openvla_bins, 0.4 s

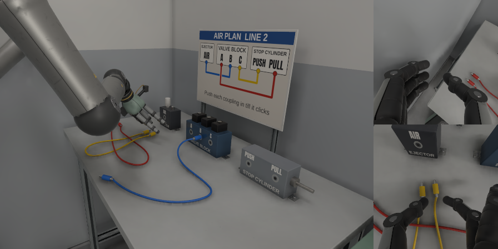R -174 -10 1063, 34 63 70, 76 25 -60, 26, tips 0 -23 145, 23 98 133, 0 21 147, -23 99 132. L -512 -207 1184, 23 52 82, 92 15 -36, 24, tips 0 22 145, 23 -20 147, 0 -20 147, -23 -20 147. Base. Camera 431, 2 -94 -34

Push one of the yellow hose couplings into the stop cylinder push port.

140 156 152 129 126 127 52 128 128 128 128 129 128 128 128 128 128 128 128 128 128 128 128 128 128 50 128 128 128 128 128 128 128 128 128 128 128 128 128 128 128
